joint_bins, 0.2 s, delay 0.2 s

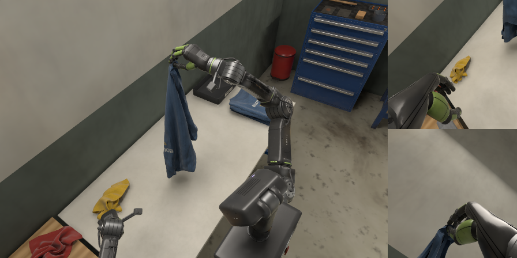R joints 140 52 -84 88 68 -53 38, 527 -254 760, 86 14 -50, 49 9 87, 1, tips 16 43 122, 21 59 125, 4 58 125, -13 54 122, -28 55 109. L joints 107 57 -102 110 76 -59 41, 515 211 245, 0 -1 -100, -95 30 0, 41, tips 15 -19 124, 21 -75 125, 4 -75 126, -13 -76 122, -28 -78 110. Torso joints 436. Base. Camera -52 360 1294, 44 -53 -73, -80 -59 -6

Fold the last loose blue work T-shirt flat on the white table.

128 128 128 128 128 128 128 0 128 128 128 128 128 128 128 128 128 128 128 128 128 128 128 128 128 128 128 128 128 128 107 128 128 128 128 128 128 128 128 128 128 128 128 128 128 128 128 128 128 128
